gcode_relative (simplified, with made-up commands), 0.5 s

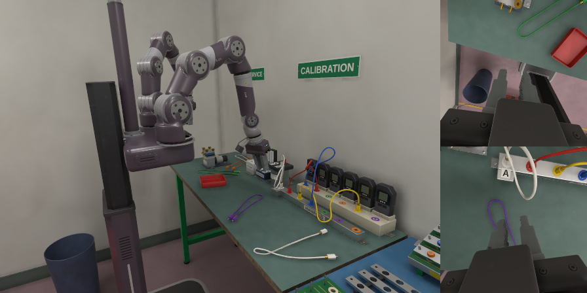R 437 -147 163, 27 0 -96, 31 -95 9, 23. L 294 397 306, 0 0 -100, 10 -99 0, 23. Base. Camera -150 -1020 533, 40 88 -25, 91 -42 -5

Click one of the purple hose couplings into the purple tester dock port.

T1 G91 G1 X-58.3 Y-42.5 Z-32.9 A-16.8 B22.0 C2.9 S22.8
T2 G91 G1 X0.3 Y-0.2 Z-0.1
